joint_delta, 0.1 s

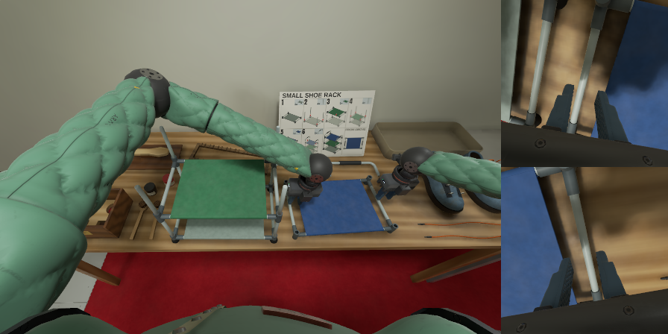R joints 51 79 -80 113 71 -66 33, 570 -517 849, 0 1 -100, 9 -100 -1, 30. L joints 82 5 -115 104 -105 76 -73, 547 -170 856, 3 16 -99, 6 -99 -15, 28. Torso joints 803. Base. Head 0 50. Camera 137 -5 1560, 63 0 -77, 0 -100 0

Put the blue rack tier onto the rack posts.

R497501499499494501517500 L496500496498494496501500 B500500500 E500500
